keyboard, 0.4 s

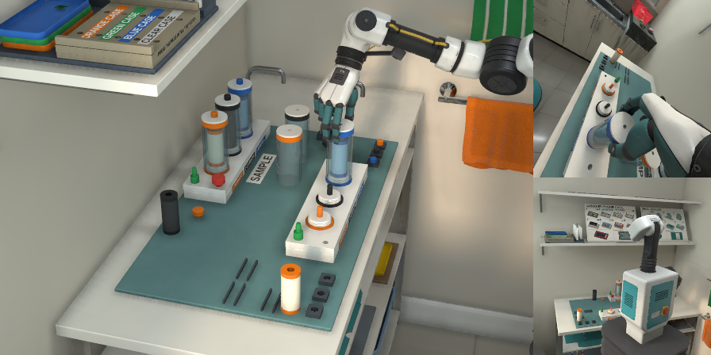R 152 901 1705, 0 100 0, -53 0 -85, 52, tips 15 12 125, 24 79 126, 6 79 126, -10 40 66, -22 39 59. Base. Camera 1889, 0 51 86, 100 1 0

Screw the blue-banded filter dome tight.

> d1 e37 x16 thumb 2 20 -6 index -1 -4 -2 middle -1 -5 -3 ring 0 0 -3 little 1 0 -3
